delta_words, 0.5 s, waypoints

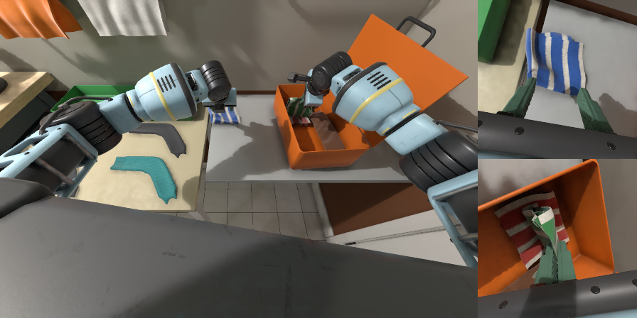R 257 403 538, 6 84 55, 7 -55 83, 4. L -65 419 510, -1 85 52, 100 0 3, 60. Base. Head 9 57. Camera 1300, 0 84 54, 100 0 0

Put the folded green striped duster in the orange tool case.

R right 15 down 46 near 74 tipnear 1 ccw 9 close 1 B500500500 E500500
